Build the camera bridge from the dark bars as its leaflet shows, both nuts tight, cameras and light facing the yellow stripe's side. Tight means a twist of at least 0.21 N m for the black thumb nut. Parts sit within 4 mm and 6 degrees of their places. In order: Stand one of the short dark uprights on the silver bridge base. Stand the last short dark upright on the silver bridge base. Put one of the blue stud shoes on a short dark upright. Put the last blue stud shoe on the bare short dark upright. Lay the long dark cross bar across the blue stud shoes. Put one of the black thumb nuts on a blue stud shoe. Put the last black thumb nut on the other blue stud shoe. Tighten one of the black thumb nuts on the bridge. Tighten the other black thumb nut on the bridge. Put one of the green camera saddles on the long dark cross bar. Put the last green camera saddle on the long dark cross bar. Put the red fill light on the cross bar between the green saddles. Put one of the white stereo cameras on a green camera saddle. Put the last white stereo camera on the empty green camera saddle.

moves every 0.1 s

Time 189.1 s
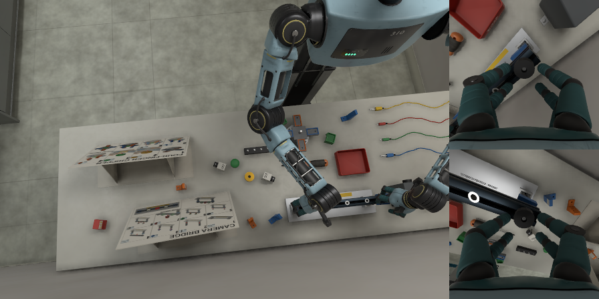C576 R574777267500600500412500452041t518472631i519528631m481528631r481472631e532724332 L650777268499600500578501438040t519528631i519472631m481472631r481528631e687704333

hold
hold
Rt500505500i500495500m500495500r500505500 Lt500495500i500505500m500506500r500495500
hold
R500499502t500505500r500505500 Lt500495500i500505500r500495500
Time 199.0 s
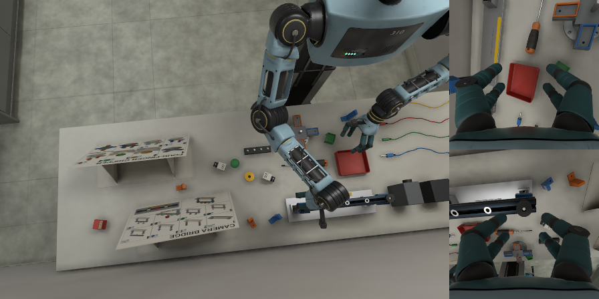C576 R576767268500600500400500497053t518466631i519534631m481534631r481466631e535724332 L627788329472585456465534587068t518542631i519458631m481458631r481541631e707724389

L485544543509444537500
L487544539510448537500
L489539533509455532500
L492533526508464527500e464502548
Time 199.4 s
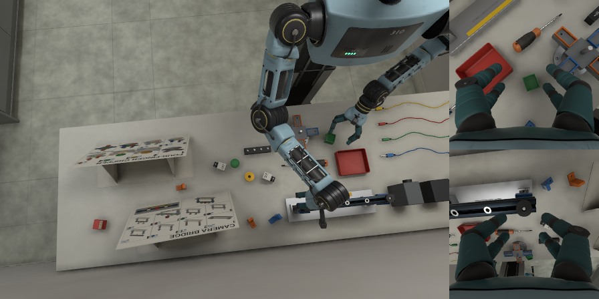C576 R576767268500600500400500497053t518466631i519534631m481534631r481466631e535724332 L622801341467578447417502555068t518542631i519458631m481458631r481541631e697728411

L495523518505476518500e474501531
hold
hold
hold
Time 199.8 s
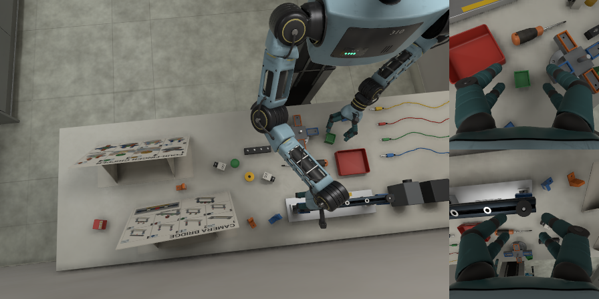C576 R576767268500600500400500497053t518466631i519534631m481534631r481466631e535724332 L622806344466576445410490542068t518542631i519458631m481458631r481541631e691728419

hold
hold
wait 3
L500501500
hold
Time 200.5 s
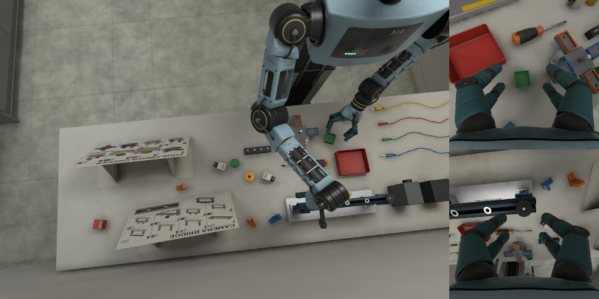C576 R576767268500600500400500497053t518466631i519534631m481534631r481466631e535724332 L622806344466576445410490541068t518542631i519458631m481458631r481541631e691728419

hold
hold
L498509497500498500500t500495500i500505500m500505500r500495500
L496518494500496500500t500489500i500511500m500511500
L495525492500496500500t500494500m500505500r500495500
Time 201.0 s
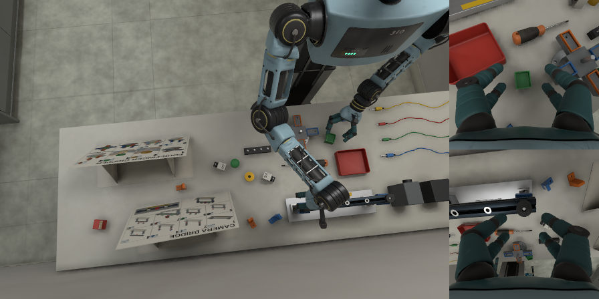C576 R576767268500600500400500497053t518466631i519534631m481534631r481466631e535724332 L621808343467576444409490540059t518537631i519462631m481462631r481539631e689729419

L495525492500497500500t500495500i500505500m500505500r500495500
L496524492t500497500i500503500m500504500r500495500
L496522493r500495500
L497516496t500494499i500511498m500510499r500490499
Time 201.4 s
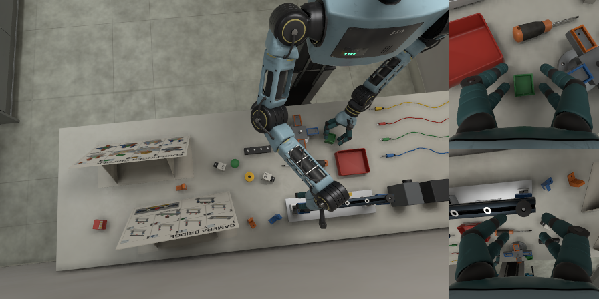C576 R576767268500600500400500497053t518466631i519534631m481534631r481466631e535724332 L620816340468576443408490538048t518532631i519468631m481468631r481534631e682733417

L498509498t500499500i500501500m500501500r500498500
hold
hold
hold
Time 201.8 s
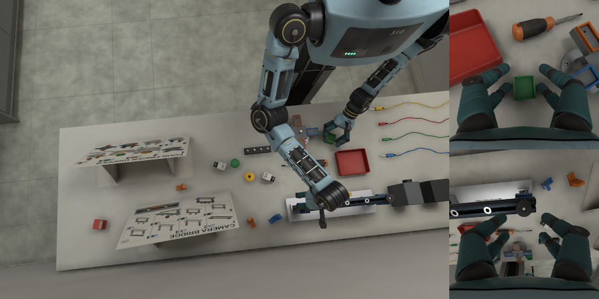C576 R576767268500600500400500497053t518466631i519534631m481534631r481466631e535724332 L619819339468576443408490538045t518531631i519469631m481469631r481531631e681734416

hold
Lm500508500r500492500
Lm500511501r500489501
Lm500518495r500482495
Lm500518495r500482495
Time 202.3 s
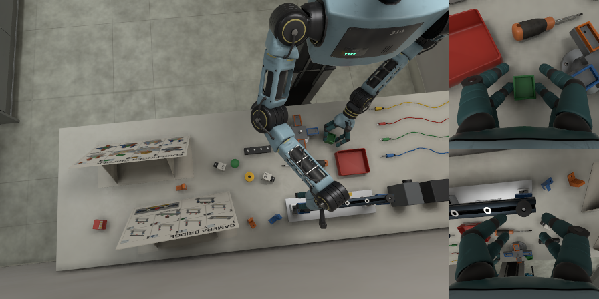C576 R576767268500600500400500497053t518466631i519534631m481534631r481466631e535724332 L619819339468576443408490538045t518531631i519469631m481475631r481525631e681734416

Lm500518495r500482495
hold
hold
hold
hold
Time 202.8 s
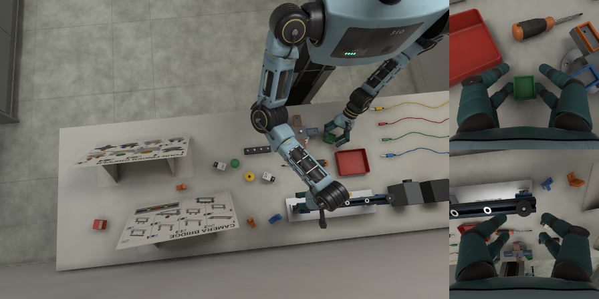C576 R576767268500600500400500497053t518466631i519534631m481534631r481466631e535724332 L619819339468576443408490538045t518531631i519469631m481476631r481524631e681734416

L501494502
L501488503
L502478504e513493504
L503471503e516491504
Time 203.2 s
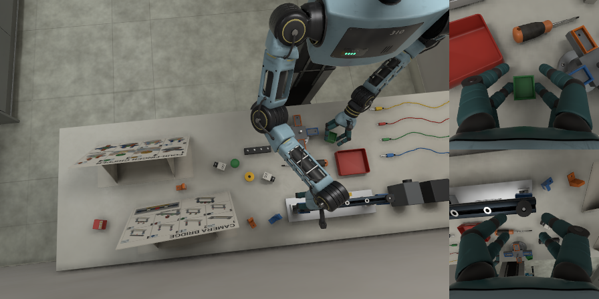C576 R576767268500600500400500497053t518466631i519534631m481534631r481466631e535724332 L620814340469576443408490538045t518531631i519469631m481475632r481524631e682733417

L507467494499497500500e516492502
L511466482498495499500e512495498
L518466466497491498500e507500492
L523466452496488496500e502505487
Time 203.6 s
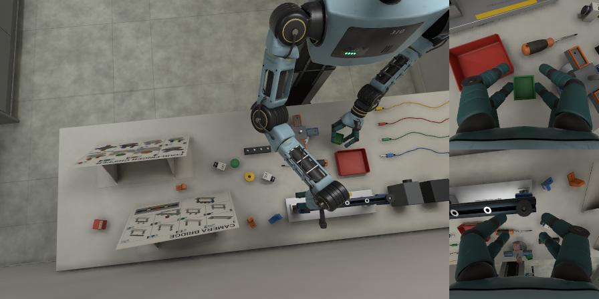C576 R576767268500600500400500497053t518466631i519534631m481534631r481466631e535724332 L624804333473576440406492532045t518531631i519469631m481476632r481524631e687731417

L527465443495486496500e498509482
L528464440495485496500e495512478
L528465441495485496500e493513476
L527467444495486496500
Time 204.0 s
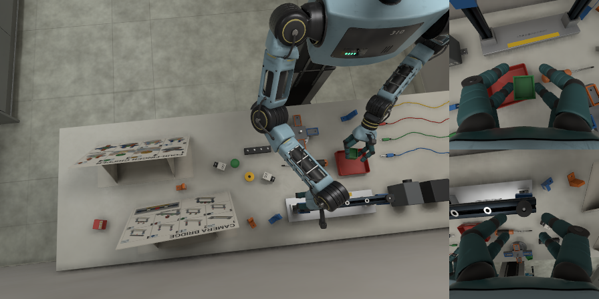C576 R576767268500600500400500497053t518466631i519534631m481534631r481466631e535724332 L633793314486573433401497517045t518531631i519469631m481475632r481524631e686734410

L523471452496488496500
L519476461496490497500
L512484476
L506492488
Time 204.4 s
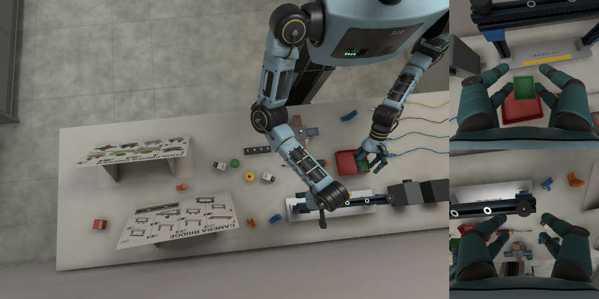C576 R576767268500600500400500497053t518466631i519534631m481534631r481466631e535724332 L639786302495571430400500507045t518531631i519469631m481475632r481524631e683737404

hold
hold
hold
hold
B499498500
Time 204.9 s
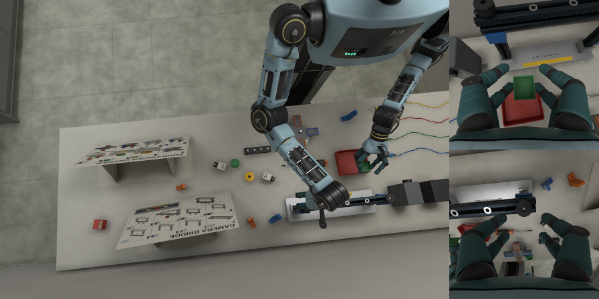C576 R576767268500600500400500497053t518466631i519534631m481534631r481466631e535724332 L639786301496571430400501506045t518531631i519469631m481475632r481524631e683737404

B497490500
B493478501
B490466502
B487456502
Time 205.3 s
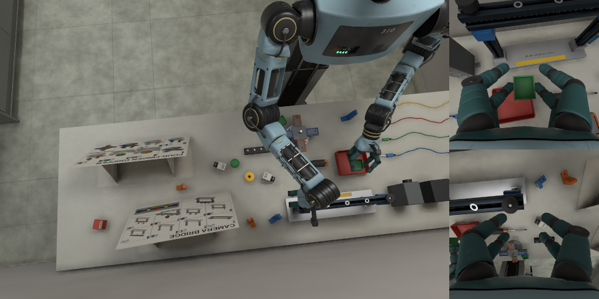C576 R567767270500600500400500497053t518466631i519534631m481534631r481466631e527724334 L630786303496571430400500506045t518531631i519469631m481475632r481524631e674737406

B484448502
B482443503
B482440503
B482440503
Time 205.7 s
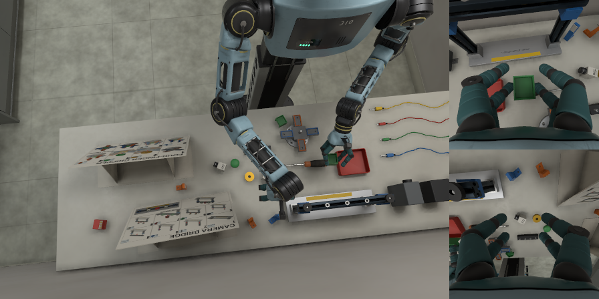C576 R541767275500600500400500496053t518466631i519534631m481534631r481466631e503724338 L604786309497571430400501505045t518531631i519469631m481475632r481524631e650737411

B482442503
B484447503
B486454502
B489463502
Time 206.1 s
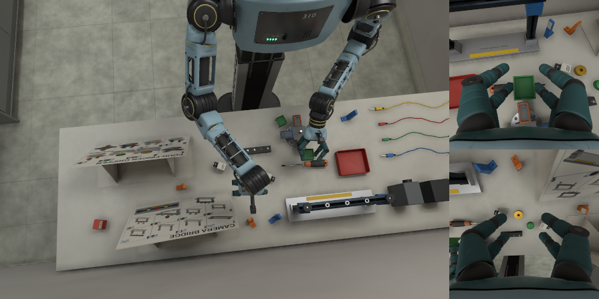C576 R520767280501600500400501495053t518466631i519534631m481534631r481466631e481724342 L582786314497571430400501505045t518531631i519469631m481475632r481524631e627737417

B492474501
B496486501
hold
hold
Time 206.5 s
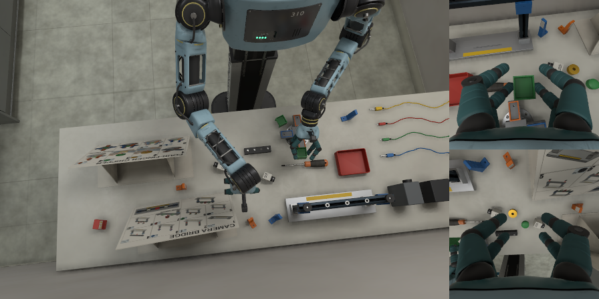C576 R515767280500600500400500495053t518466631i519534631m481534631r481466631e474724343 L578786315498571430400501504045t518531631i519469631m481475632r481524631e620737418

hold
hold
hold
L503492490500500501500
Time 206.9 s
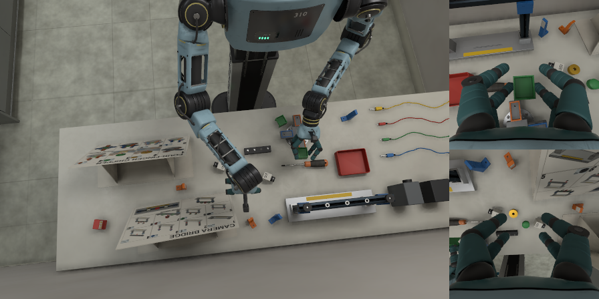C576 R516767281500600500400500495053t518466631i519534631m481534631r481466631e474724343 L578786315497571430400501504045t518531631i519469631m481475632r481524631e620737418

L510486477501499502500
L519477461502498503500
L524471451503498504500e511501455
L527466444504498505500e512499448
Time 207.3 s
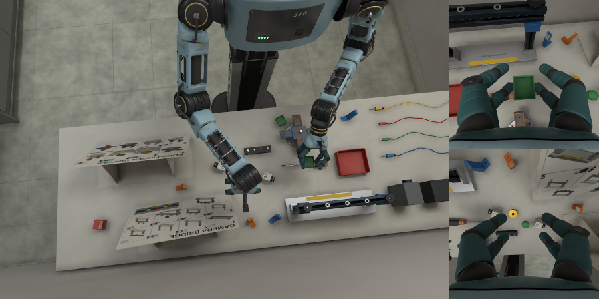C576 R516767280500600500400500495053t518466631i519534631m481534631r481466631e474724343 L584779303496572431400497502045t518531631i519469631m481475632r481524631e622738410

L528463441504498505500e511496443
L527463441503498505500e508493443
L526464444503498504500
L522469452502498504500
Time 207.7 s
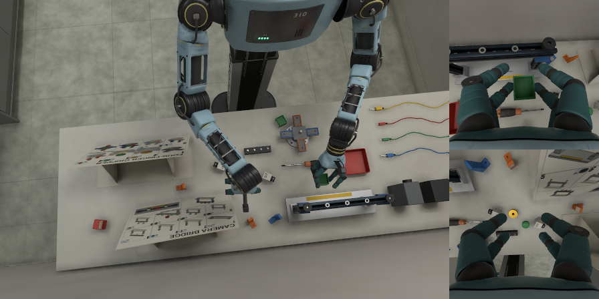C576 R516767280500600500400500495053t518466631i519534631m481534631r481466631e473724343 L592768284494575434400492500045t518531631i519469631m481475632r481524631e624736392

L518474462502498503500
L511483476
hold
L502495497500500501500
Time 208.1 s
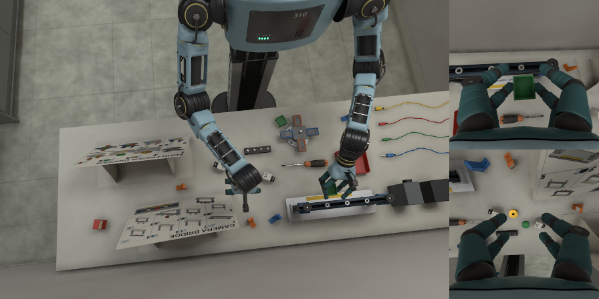C576 R516767280500600500400500495053t518466631i519534631m481534631r481466631e473724343 L596763275493576435401490498045t518531631i519469631m481475632r481524631e624734383

hold
hold
L500500501
hold
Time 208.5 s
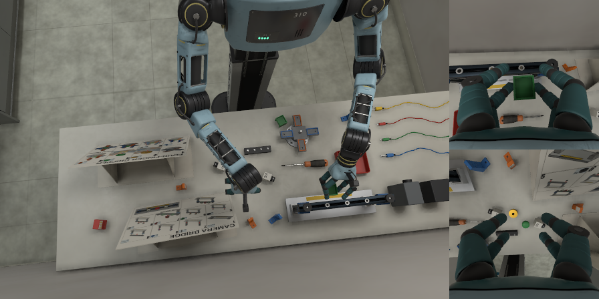C576 R516767280500600500400500495053t518466631i519534631m481534631r481466631e473724343 L596763275493576435401489498045t518531631i519469631m481475632r481524631e624734383

hold
hold
hold
L499503490500499499500
L500506479500499498500
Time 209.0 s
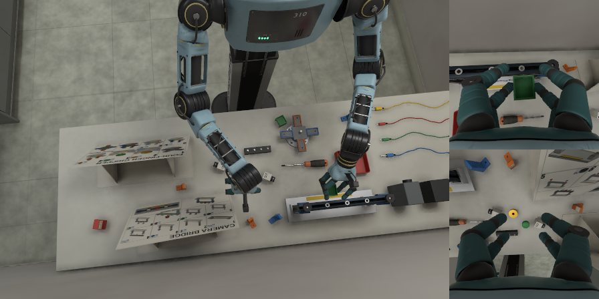C576 R516767281500600500400500495053t518466631i519534631m481534631r481466631e473724343 L596764274493576435401490498045t518531631i519469631m481475632r481524631e624734382

L500509469500499497500
L500510467500499497500
L499511474
L499511483500499499500
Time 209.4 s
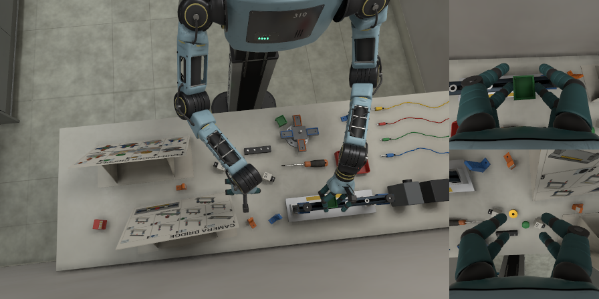C576 R516767280500600500400500495053t518466631i519534631m481534631r481466631e473724343 L596767264496577436400492497045t518531631i519469631m481475632r481524631e619732374

L500510493
L500509498
L500509500
L500509501
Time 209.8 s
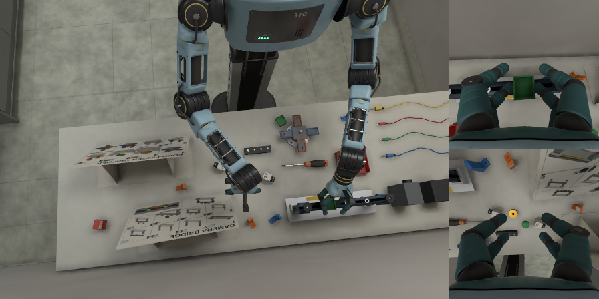C576 R516767281500600500400500495053t518466631i519534631m481534631r481466631e473724344 L596770263497576436400493496045t518531631i519469631m481475632r481524631e618732372

L500509501
L499509501
L499509501e500499498
L499508501
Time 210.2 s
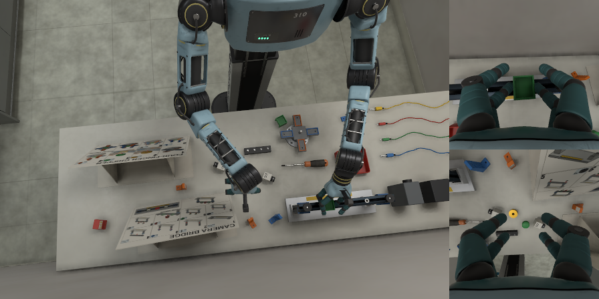C576 R516767280500600500400500495053t518466631i519534631m481534631r481466631e473724343 L596774262497576436400493496045t518531631i519469631m481475632r481524631e617733372

L500506502
L500504502
hold
hold
hold
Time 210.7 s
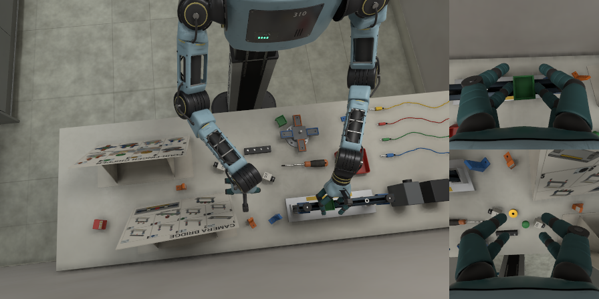C576 R516767281500600500400500495053t518466631i519534631m481534631r481466631e474724343 L596774262497576435400493497045t518531631i519469631m481476632r481524631e618732372

hold
hold
Lm500513497r500487497
Lm500504499r500496499
Lt500501500i500499500m500499500r500501500
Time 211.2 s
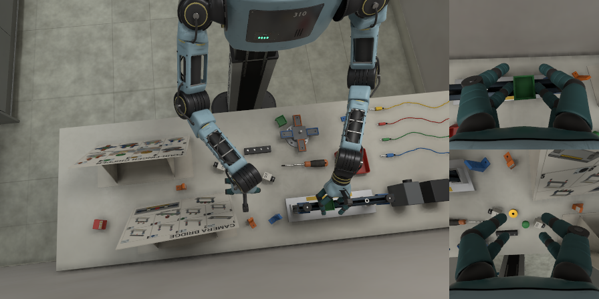C576 R516767281500600500400500495053t518466631i519534631m481534631r481466631e474724343 L596774262497576435400493497045t518531631i519469631m481475631r481525632e618732372

Lt500504500i500496500m500497500r500503500
Lt500506500i500494500m500494500r500504500
Lt500503500i500497500m500487500r500511499
Lm500486500r500509499
